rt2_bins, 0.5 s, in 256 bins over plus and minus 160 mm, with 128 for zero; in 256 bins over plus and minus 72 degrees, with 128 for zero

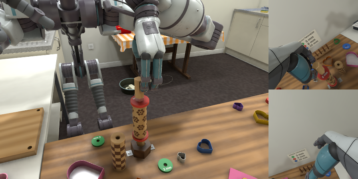R 652 -80 467, 35 69 -63, 90 -43 4, 119, tips 21 -14 152, 30 130 154, 6 130 155. L 639 171 300, 0 1 -100, -100 6 0, 11, tips 21 -44 152, 33 -76 154, 9 -73 152. Camera 1022 5 539, -80 28 -54, 32 95 1

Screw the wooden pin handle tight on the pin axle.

0 128 128 128 128 128 128 0 128 128 128 128 128 128 128 128 128 128 128 128 128 128 37 255 128 126 128 128 129 128 128 129 128
